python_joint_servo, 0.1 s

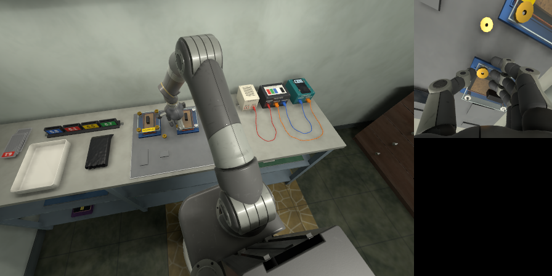R joints 0 51 9 93 -23 43 -6, 649 67 71, 1 0 -100, 99 17 1, 30, tips 0 -28 176, 30 25 178, 0 26 178, -30 26 178. Torso joints 860. Camera 5 131 895, 50 -20 -84, -36 -93 0
arm.servo_j([0.002, 0.891, 0.158, 1.620, -0.405, 0.744, -0.097])
arm.gripper.move(0.030)
arm.move_thumb(0.000, -0.028, 0.176)
arm.move_index(0.030, 0.025, 0.178)
arm.move_middle(0.000, 0.026, 0.178)
arm.move_ring(-0.030, 0.026, 0.178)
torso.move(0.860)

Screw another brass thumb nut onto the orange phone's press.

arm.servo_j([0.075, 0.908, 0.257, 1.609, -0.527, 0.776, -0.467])
arm.gripper.move(0.031)
arm.move_thumb(0.000, -0.027, 0.176)
